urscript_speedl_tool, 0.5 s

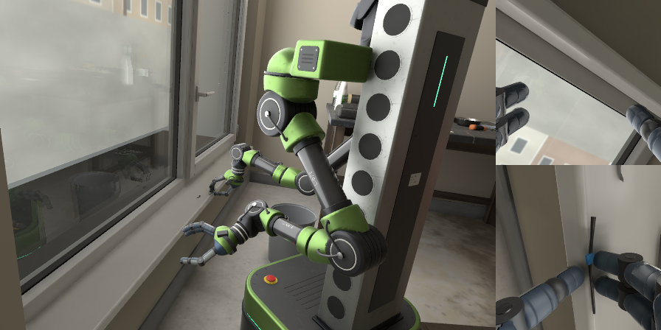R -93 588 1432, -67 73 14, -72 -68 15, 7, tips 0 -4 144, 12 20 146, -12 20 146. L -131 533 865, -96 26 4, 9 46 -89, 80, tips 0 49 146, 12 -48 147, -12 -48 147. Camera 967, 3 29 96, 100 -10 0

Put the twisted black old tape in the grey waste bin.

speedl(in_tool([0.000, 0.003, -0.005, 0.00, 0.00, 0.00]), a=5) # right
rq_move(255) # right
set_thumb([0.000, 0.003, -0.001]) # right
set_index([0.000, -0.010, -0.002]) # right
set_middle([0.000, -0.010, -0.002]) # right
speedl(in_tool([0.000, 0.000, 0.000, 0.00, 0.00, 0.00]), a=5) # left
rq_move(94) # left
set_thumb([0.000, 0.000, 0.000]) # left
set_index([0.000, 0.000, 0.000]) # left
set_middle([0.000, 0.000, 0.000]) # left
